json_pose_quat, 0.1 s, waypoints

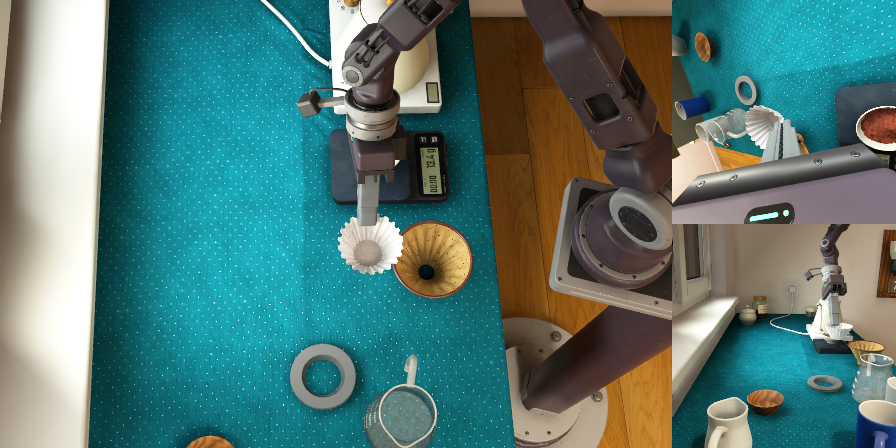R 429 7 883, -15 47 -87, 29 -82 -49, 2. Camera 423 494 2105, 3 -35 -94, -97 -24 5
{"arm": {"position": [0.429, 0.007, 0.883], "rotation": [0.250, -0.954, -0.160, 0.036], "gripper": 0.002}}

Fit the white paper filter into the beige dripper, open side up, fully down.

{"arm": {"position": [0.383, 0.000, 0.883], "rotation": [0.245, -0.929, -0.269, 0.069], "gripper": 0.004}}
